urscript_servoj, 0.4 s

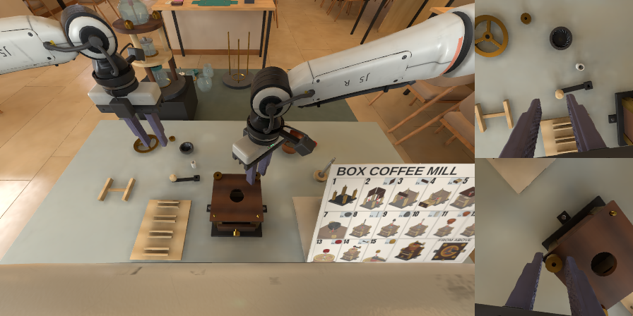R joints 108 20 -113 110 -79 69 44, 380 -54 124, 0 0 -100, -65 76 0, 33. L joints 103 49 -101 103 -82 87 -128, 461 234 178, 0 0 -100, -1 -100 0, 38. Torso joints 399. Base. Head 0 54. Camera 143 0 538, 58 0 -81, 0 -100 0
servoj([1.8840, 0.3522, -1.9777, 1.9276, -1.3827, 1.2045, 0.7748]) # right
rq_move(188) # right
servoj([1.7953, 0.8511, -1.7571, 1.7936, -1.4304, 1.5222, -2.2272]) # left
rq_move(179) # left
set_torso([0.399])
set_base([0.000, 0.000, 0.0000])
set_head([-0.0015, 0.9486])

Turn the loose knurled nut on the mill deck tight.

servoj([1.8443, 0.3690, -1.9312, 1.9347, -1.4196, 1.2465, -0.1031]) # right
servoj([1.7964, 0.8514, -1.7565, 1.7937, -1.4296, 1.5234, -2.2275]) # left
set_base([0.000, 0.000, -0.0001])
